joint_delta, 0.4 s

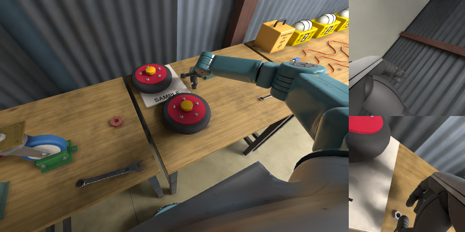R joints 68 47 -77 74 40 -55 62, 620 -365 16, 0 0 -100, 93 -36 0, 10, tips 17 29 106, 18 65 108, 6 43 74. L joints 32 99 20 133 34 -80 145, 434 438 631, 100 -9 2, -8 -96 -26, 96, tips 15 12 123, 21 -106 124, 4 -106 125. Torso joints 308. Base. Head -25 54. Camera 134 -31 534, 53 -25 -81, -42 -91 0

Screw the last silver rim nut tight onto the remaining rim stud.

R483484496477483521511492t500505500i500494500m500500500 B500500500
